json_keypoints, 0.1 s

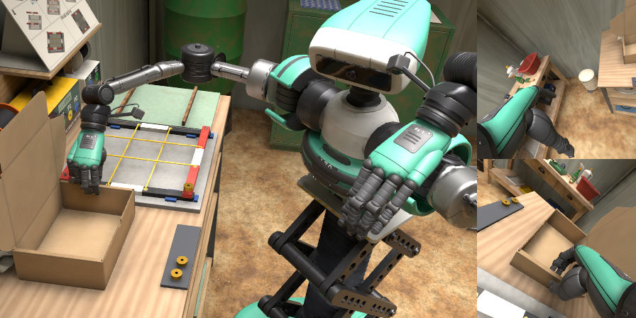R 575 -325 941, 0 -1 -100, 66 76 0, 14, tips 15 30 124, 24 60 125, 6 59 126, -10 40 66, -22 39 60. L 413 323 1268, 0 0 -100, -100 0 0, 96, tips 15 12 123, 21 -106 124, 4 -106 125, -13 -107 122, -28 -104 102. Base. Camera 933 633 1701, -53 -64 -55, -80 59 9
{"right": {"points": [574.3, -324.8, 1061.1, 563.6, -338.5, 941.1, 586.2, -312.4, 941.1], "thumb": [15.1, 30.0, 124.0], "index": [23.8, 60.4, 125.2], "middle": [5.9, 58.5, 125.5], "ring": [-10.2, 39.9, 66.0], "little": [-21.8, 38.7, 59.8]}, "left": {"points": [412.5, 323.5, 1387.9, 354.7, 323.1, 1267.8, 470.7, 323.2, 1268.0], "thumb": [15.0, 12.0, 123.1], "index": [21.1, -105.7, 124.2], "middle": [4.0, -106.2, 125.3], "ring": [-12.5, -106.9, 121.5], "little": [-28.1, -104.4, 102.2]}, "base": [0.0, 0.0, 0.000]}

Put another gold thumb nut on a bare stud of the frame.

{"right": {"points": [574.4, -324.8, 1061.1, 565.8, -336.0, 941.1, 584.1, -315.0, 941.1], "thumb": [15.1, 33.0, 124.0], "index": [23.8, 56.4, 125.2], "middle": [5.9, 53.5, 124.5], "ring": [-10.3, 40.5, 65.5], "little": [-21.5, 38.6, 59.8]}, "base": [0.0, 0.2, 0.000]}
